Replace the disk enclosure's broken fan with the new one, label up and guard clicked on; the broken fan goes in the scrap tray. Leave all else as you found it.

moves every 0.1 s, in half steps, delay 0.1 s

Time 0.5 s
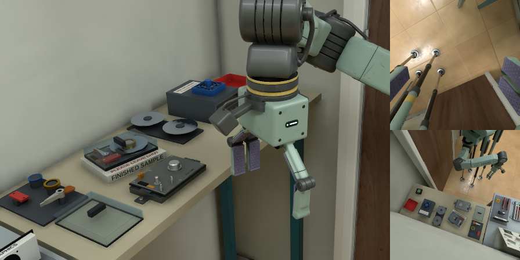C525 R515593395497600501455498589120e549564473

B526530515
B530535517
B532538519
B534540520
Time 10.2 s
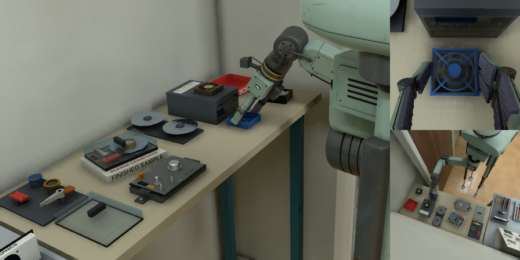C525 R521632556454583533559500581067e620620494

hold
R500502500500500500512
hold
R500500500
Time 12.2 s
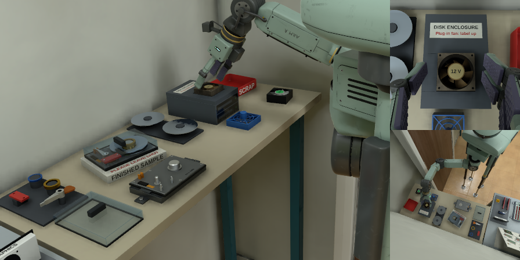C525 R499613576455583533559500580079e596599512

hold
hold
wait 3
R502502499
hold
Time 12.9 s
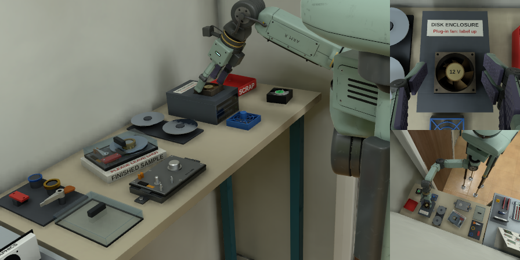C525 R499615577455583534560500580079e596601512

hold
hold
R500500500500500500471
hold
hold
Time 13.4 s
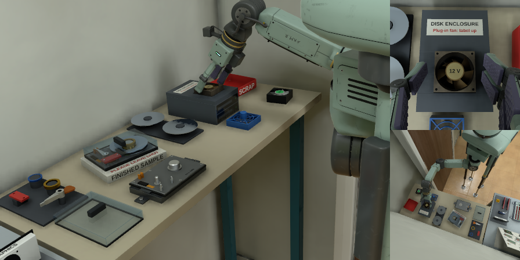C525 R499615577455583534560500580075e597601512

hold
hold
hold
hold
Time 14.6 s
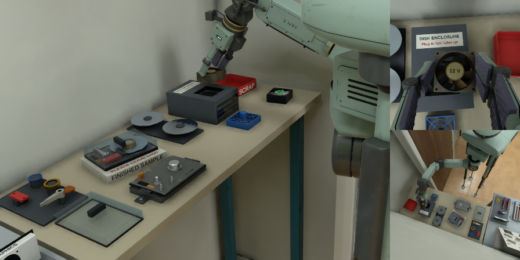C525 R504605587460583539570500572059e592593514

R536512588502542499500
R537520585502542499500
R536526583502540499500
R534536582502540499500
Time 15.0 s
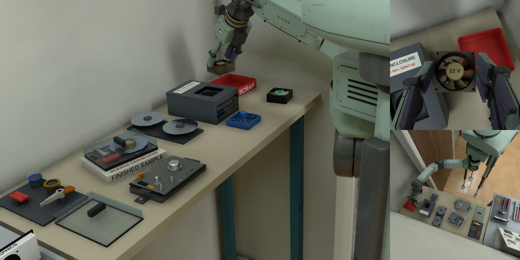C525 R511608605473583548587500548059e585590516

R534546582502540499500
R528550567502532499500
R521548544502522499500
R510534520502512499500
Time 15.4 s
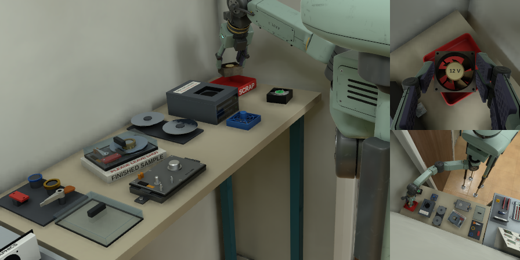C525 R518617620486584553597500526059e577591517

R504516507
hold
R500500500
hold
R498510501
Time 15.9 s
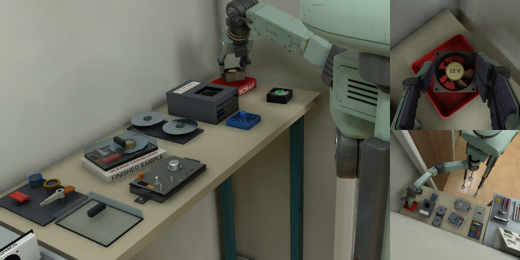C525 R519620622488583554598500522059e577592518

R498524499
R496534499
R498534499
R499526498
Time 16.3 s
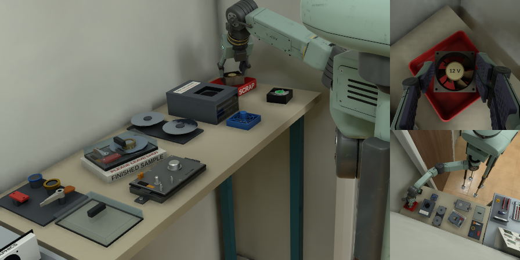C525 R518626622488583554598500522059e577595518

R500518500
R500512500
hold
hold
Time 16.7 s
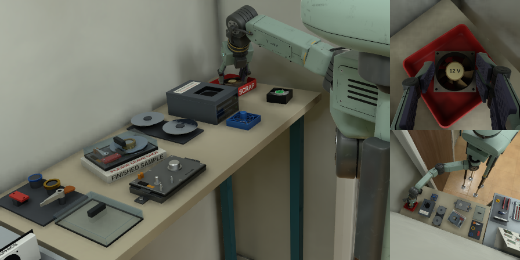C525 R518629622488583554598500522059e578597517

R500500500500502500510
hold
R500500500
hold
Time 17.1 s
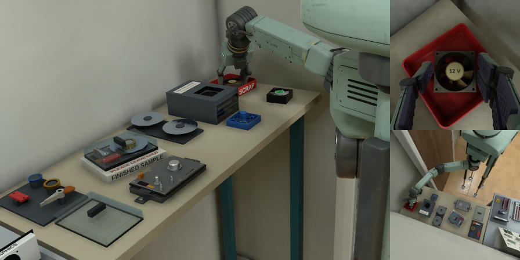C525 R518629622488583555598500521069e578597517

R500498500
R500482500
R503462497
R516448485500510500500
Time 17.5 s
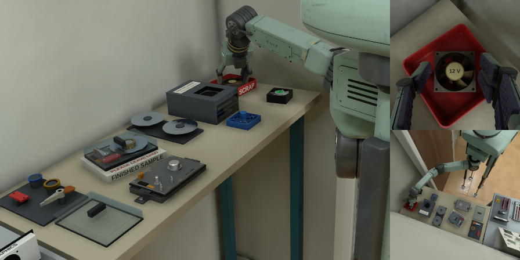C525 R518627622488583555598500521069e578595517

R532446472500522500500e526480495
R543454463500530500500
R550468458500532500500
R554480455500534500500
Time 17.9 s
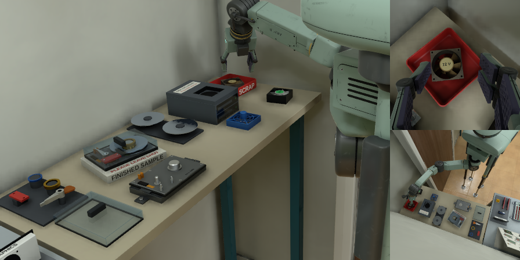C525 R525616616497583556600500505069e585591516

R552488456500536500500
R550494456500536500500
R548498457498536499500
R552504456498536499500
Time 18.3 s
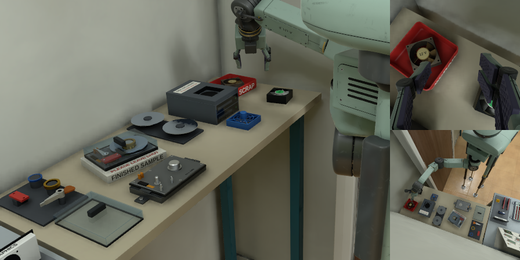C525 R534614607509582556599500484069e591590514

R554508455500536500500
R555518453500534500500
R550526456500530500500
R537530469498524499500e523508491
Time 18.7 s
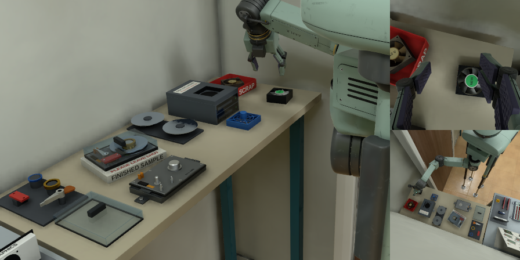C525 R547616597524582552590500457069e600592510

R520530482498516499500e511494495
R508520491e507490496
hold
hold
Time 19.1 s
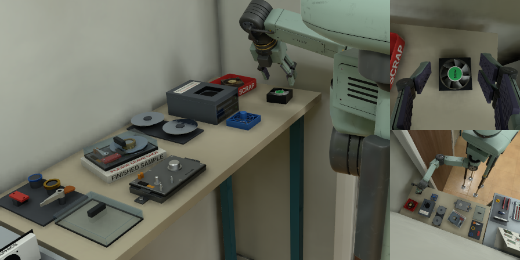C525 R551621593530582549586500448069e602591509

hold
R500512500500498500511
R500526500500496500500
R500536500500494500500
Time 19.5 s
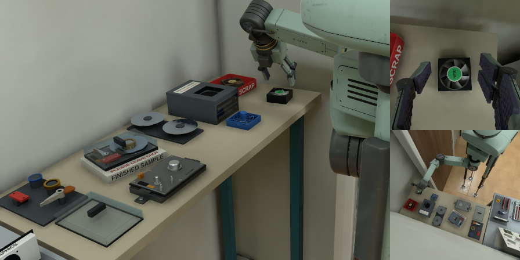C525 R551621593529582549586500449069e602592509

R500534500
R499528498
R500520500
R500510500
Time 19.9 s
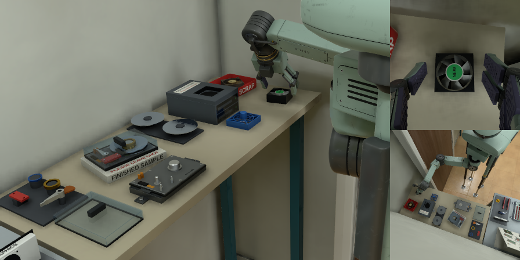C525 R550629593528582549587500451080e604596509

hold
hold
hold
R500500500500498500470
hold
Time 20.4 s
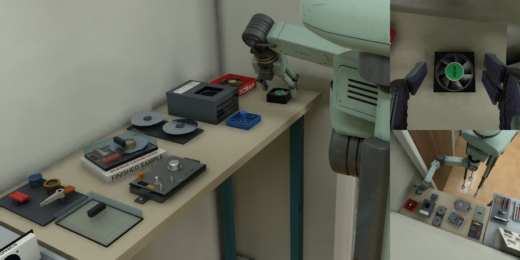C525 R550630593528582550587500452080e604596509

hold
R500500500
hold
hold
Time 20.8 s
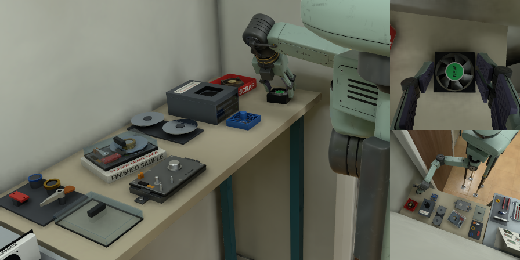C525 R551630593528582550588500452060e604596508

hold
hold
R498490501
R496472499500498500500
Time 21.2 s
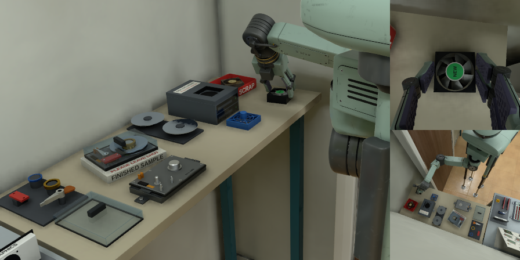C525 R551630593528582550588500452059e604596508

R486454496500488500500
R474446491500476500500
R466452489500468500500
R459456489500464500500
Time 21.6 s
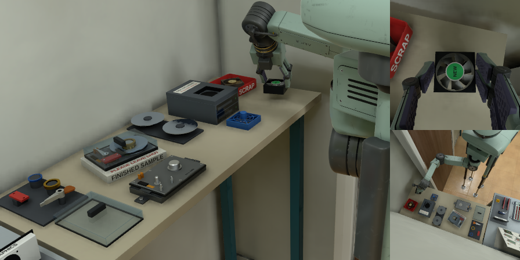C525 R546619592520582553594500466059e605591508

R457464487500462500500
R457468487501462502500
R459474487500462500500
R459476487500464500500
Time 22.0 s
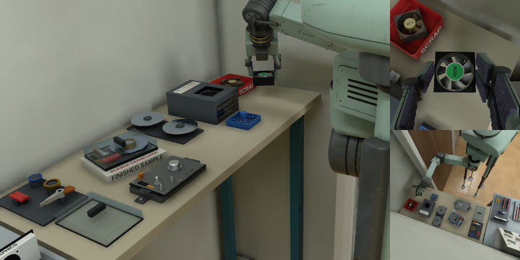C525 R537612589505582557600500492059e606589507

R459478487500464500500
R461480488500464500500
R459480487498462501500
R459482487498462501500
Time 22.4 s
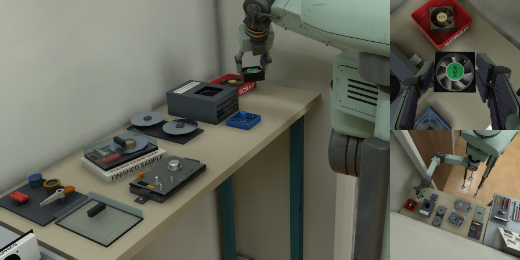C525 R529608587492582556599499516059e606589507

R456484486501462502500
R456486486501464502500
R456488486500464500500
R454488486500462500500
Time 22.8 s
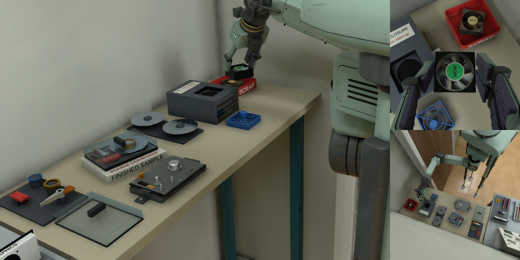C525 R519605583475583551589500545059e605589508

R454490484500464500500
R451492483500464500500
R447496482500462500500
R444504481501464502500
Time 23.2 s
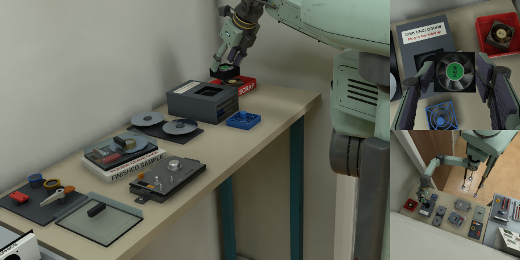C525 R508603580462583542574500567059e601590510

R449516483501468502500
R459528487500474500500
R474534491500484500500
R488532495
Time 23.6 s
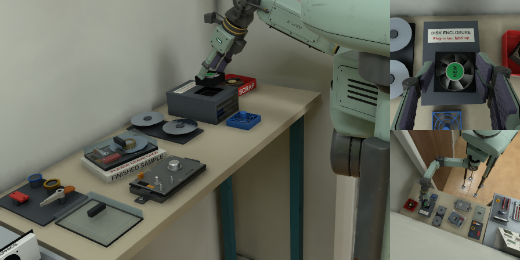C525 R500608577455582534560500580059e597594512

R498522499
hold
R502502499
hold
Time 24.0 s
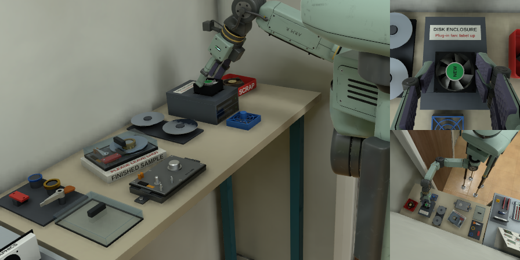C525 R499611576454582534560500580059e598596512

hold
R500500500500498500500
hold
R501502502
R501506502
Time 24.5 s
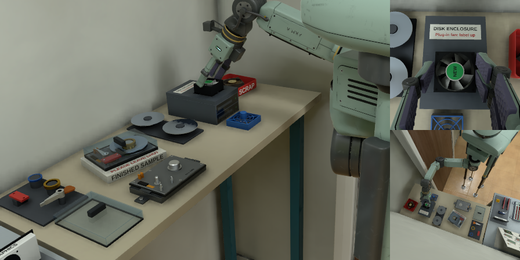C525 R499611576454582534559500581059e598597512

R500508500
R500508500
R500510500
R500510500
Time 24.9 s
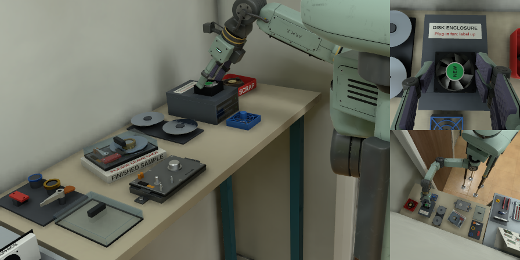C525 R499613577454582534559500581059e598597511

R500510500
R500508500
R502506499
hold
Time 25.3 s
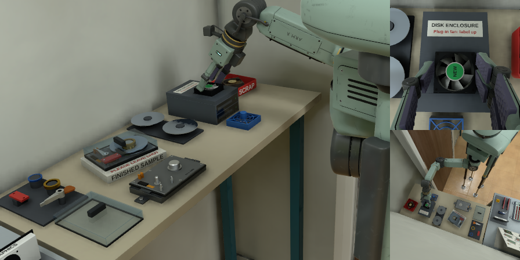C525 R499615577454582534559500581059e598599511

R500502500
hold
hold
R500502500500500500526
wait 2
